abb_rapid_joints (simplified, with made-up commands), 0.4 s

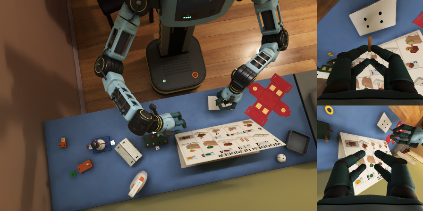R joints 52 40 -30 89 89 -93 -77, 543 -169 974, 10 63 -77, -38 74 56, 19, tips 19 -17 132, 19 17 131, -19 17 131, -19 -17 131. L joints 43 26 -48 111 -137 98 117, 484 68 864, 30 -17 -94, 50 87 0, 3, tips 19 8 131, 19 -11 131, -19 -6 130, -19 6 130. Torso joints 641. Base. Camera 607 -270 1869, -18 4 -98, 20 98 0
T_ROB_R: MoveAbsJ [52.2,40.2,-30.0,88.5,89.2,-93.0,-77.0], v10, fine, tool0;
T_ROB_R: g_MoveTo 18.7;
T_ROB_R: Set_thumb [18.6,-17.5,131.5];
T_ROB_R: Set_index [18.6,17.4,131.2];
T_ROB_R: Set_middle [-18.6,17.4,131.2];
T_ROB_R: Set_ring [-18.6,-17.5,131.2];
T_ROB_L: MoveAbsJ [42.7,26.1,-47.9,111.4,-137.0,98.4,117.4], v10, fine, tool0;
T_ROB_L: g_MoveTo 2.9;
T_ROB_L: Set_thumb [18.6,8.2,130.9];
T_ROB_L: Set_index [18.6,-10.9,131.2];
T_ROB_L: Set_middle [-18.6,-5.7,130.3];
T_ROB_L: Set_ring [-18.6,5.7,130.3];
Set_torso [640.6];
Set_base [0.0,0.0,0.0];

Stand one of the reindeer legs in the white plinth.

T_ROB_R: g_MoveTo 18.5;
T_ROB_R: Set_thumb [18.6,-17.4,131.5];
T_ROB_R: Set_index [18.6,17.1,131.3];
T_ROB_R: Set_middle [-18.6,17.1,131.3];
T_ROB_R: Set_ring [-18.6,-17.2,131.3];
T_ROB_L: MoveAbsJ [41.4,26.8,-48.2,112.2,-137.5,97.0,117.2], v20, fine, tool0;
T_ROB_L: g_MoveTo 0.0;
T_ROB_L: Set_thumb [18.6,-0.4,127.2];
T_ROB_L: Set_index [18.6,3.8,125.1];
T_ROB_L: Set_middle [-18.6,5.0,124.9];
T_ROB_L: Set_ring [-18.6,-5.0,124.9];
